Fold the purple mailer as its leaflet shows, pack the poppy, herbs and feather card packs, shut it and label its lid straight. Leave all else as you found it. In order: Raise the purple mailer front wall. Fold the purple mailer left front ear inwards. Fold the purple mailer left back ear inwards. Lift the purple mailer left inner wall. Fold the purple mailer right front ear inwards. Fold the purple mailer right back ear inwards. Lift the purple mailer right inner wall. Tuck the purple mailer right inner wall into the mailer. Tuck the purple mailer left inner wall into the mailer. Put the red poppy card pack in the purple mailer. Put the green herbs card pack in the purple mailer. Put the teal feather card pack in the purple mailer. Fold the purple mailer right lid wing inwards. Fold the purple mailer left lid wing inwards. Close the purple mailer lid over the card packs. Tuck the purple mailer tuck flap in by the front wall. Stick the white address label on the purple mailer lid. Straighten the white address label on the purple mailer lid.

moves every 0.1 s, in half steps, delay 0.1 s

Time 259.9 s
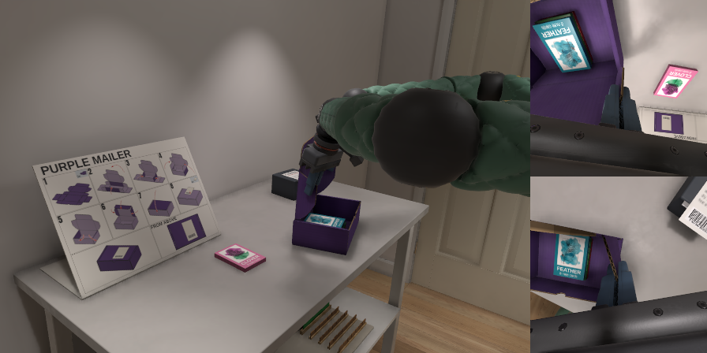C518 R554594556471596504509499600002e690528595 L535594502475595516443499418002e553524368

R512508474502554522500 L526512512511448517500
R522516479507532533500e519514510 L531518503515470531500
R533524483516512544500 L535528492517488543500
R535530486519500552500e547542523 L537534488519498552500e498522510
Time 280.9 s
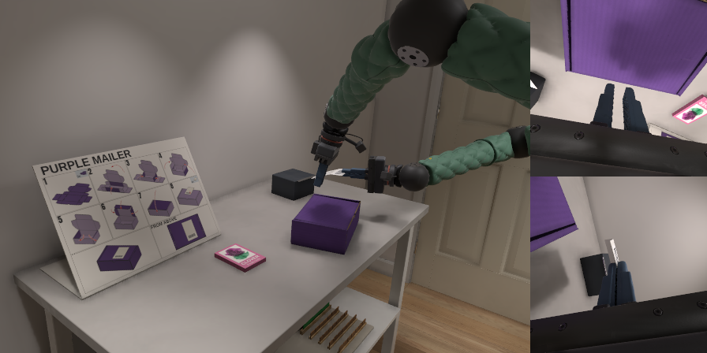C518 R567599562405507531494400504000e729576603 L543599535481598507466500406014e568492415

R498498403501486502500e461514488
R497498396501486502500e457518486
R497500399500486500500e456518484
R495502403499486498500
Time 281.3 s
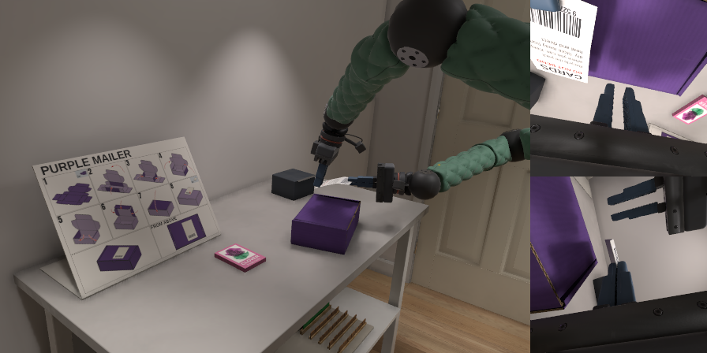C518 R567599541403507522494400503000e721579601 L543599535481598507466500406014e568492415

R480508428499490496500
R469516453498492494500
R475510476
hold
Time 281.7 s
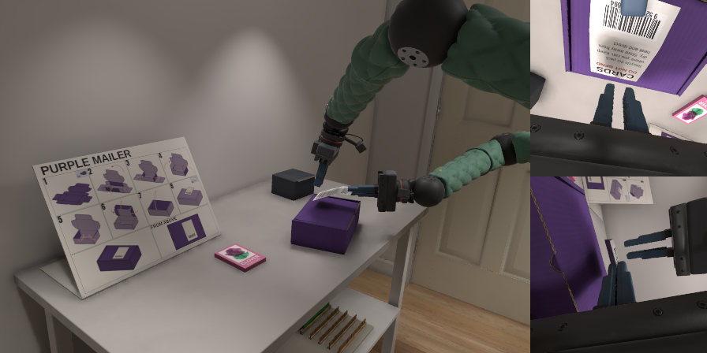C518 R563602528402510515491401504000e714581598 L543599535481598507466500406014e568492415

hold
hold
hold
hold
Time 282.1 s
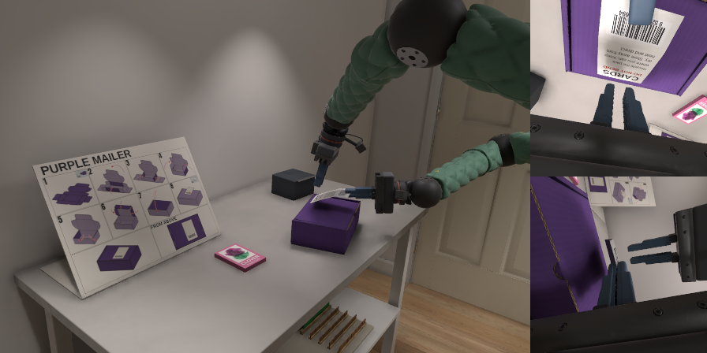C518 R562602528402510514491401504000e714581598 L543599535481598507466500406014e568492415

R496510498500500497500 L497512497500502500522
R493522501 L494528499
R493528501500498497500e491506495 L493536501
R497528500 L493532501
